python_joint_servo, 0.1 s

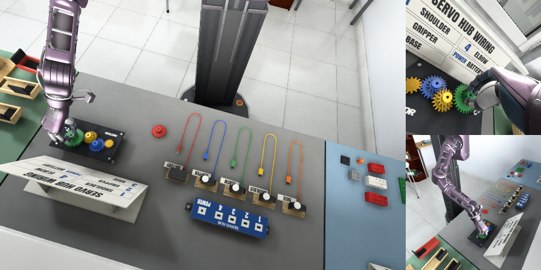R joints 34 72 -60 69 59 -29 38, 467 -531 86, 0 0 -100, 90 -43 0, 12, tips 13 26 105, 20 50 105, 6 51 105, -8 35 51, -18 33 46. Torso joints 710. Base. Camera 738 -174 705, -42 8 -90, 0 100 9
arm.servo_j([0.589, 1.254, -1.041, 1.208, 1.025, -0.508, 0.666])
arm.gripper.move(0.012)
arm.move_thumb(0.013, 0.026, 0.105)
arm.move_index(0.020, 0.050, 0.105)
arm.move_middle(0.006, 0.051, 0.105)
arm.move_ring(-0.008, 0.035, 0.051)
arm.move_little(-0.018, 0.033, 0.046)
torso.move(0.710)
base.move(0.000, 0.000, 0.000)

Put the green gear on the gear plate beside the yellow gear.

arm.servo_j([0.583, 1.243, -1.042, 1.193, 1.021, -0.496, 0.665])
arm.gripper.move(0.000)
arm.move_thumb(0.013, 0.031, 0.104)
arm.move_index(0.020, 0.048, 0.104)
arm.move_middle(0.005, 0.049, 0.104)
